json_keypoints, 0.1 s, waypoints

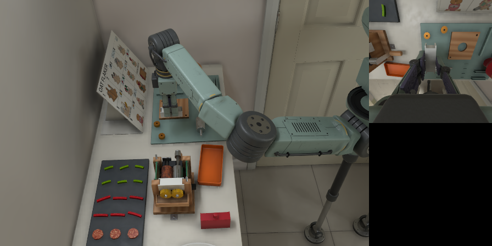R 723 -265 890, 0 0 -100, -15 -99 0, 22. Camera 781 599 1728, -8 -68 -73, -98 17 -5
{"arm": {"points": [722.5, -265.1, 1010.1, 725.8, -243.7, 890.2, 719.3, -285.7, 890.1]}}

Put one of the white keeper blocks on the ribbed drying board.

{"arm": {"points": [715.9, -306.9, 945.1, 718.8, -290.6, 825.1, 713.6, -323.3, 825.1]}}
